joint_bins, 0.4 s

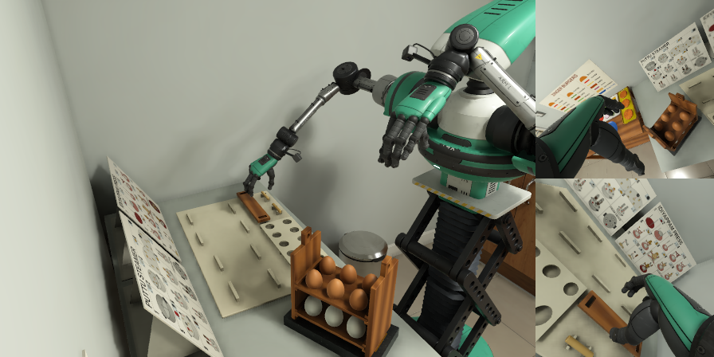R joints 42 100 -68 105 56 -26 33, 412 -535 130, 2 -19 -98, 100 -5 3, 67, tips 15 6 124, 24 88 125, 6 88 125, -10 40 66, -21 39 59. L joints 97 37 -51 107 69 -113 56, 456 125 512, 0 0 -100, -100 0 0, 96, tips 15 12 123, 21 -106 124, 4 -106 125, -13 -107 122, -28 -104 102. Torso joints 327. Base. Camera 1076 607 829, -47 -76 -44, -84 54 -4

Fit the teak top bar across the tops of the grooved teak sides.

119 109 118 83 113 150 141 180 128 128 128 128 128 128 128 128 128 128 128 128 128 128 128 128 128 128 128 128 128 128 255 128 128 128 128 128 128 128 128 128 128 128 128 128 128 128 128 128 128 128
